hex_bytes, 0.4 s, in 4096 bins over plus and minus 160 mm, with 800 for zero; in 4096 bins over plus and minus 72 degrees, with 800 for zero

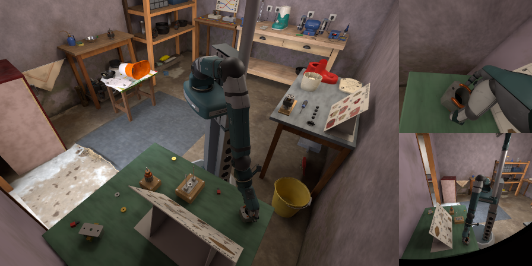R 237 835 433, 7 100 2, 22 0 -98, 48, tips 15 3 124, 15 89 123, 6 44 74. Base. Camera 883, 1 67 75, 100 -2 0

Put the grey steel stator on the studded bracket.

7FE803805800800800A3980784A7F78037D883C8008007DF800800800
